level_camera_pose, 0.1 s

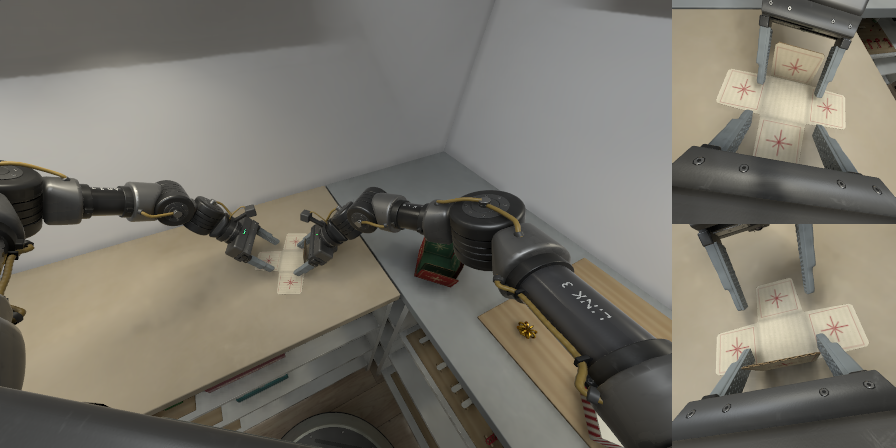R -103 606 438, -67 74 0, 0 0 100, 87. L -183 589 440, 67 74 0, 1 0 -100, 84. Base. Camera 1425, 0 73 69, 100 0 0
R474652360433574500500500600087 L454647360567574500501500400084 B500500500

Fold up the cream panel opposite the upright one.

R474653360433574500500500600087 L447648360567574500500500400084
